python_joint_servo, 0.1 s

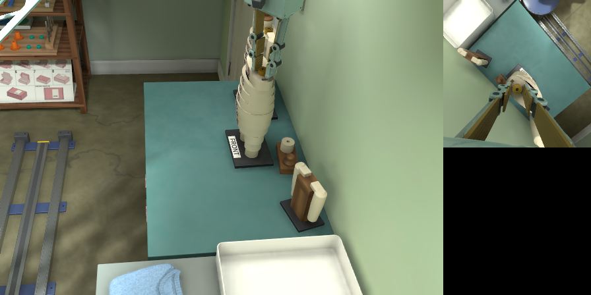R joints 10 49 60 0 72 170, 994 -167 330, 0 0 -100, 0 100 0, 34. Torso joints 152. Base. Camera 86 -809 1010, 57 48 -66, 68 -73 7
arm.servo_j([0.171, 0.851, 1.042, -0.002, 1.249, 2.968])
arm.gripper.move(0.034)
torso.move(0.152)
base.move(0.000, 0.000, 0.000)

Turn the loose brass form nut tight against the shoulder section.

arm.servo_j([0.171, 0.851, 1.043, -0.002, 1.249, 2.881])
arm.gripper.move(0.033)
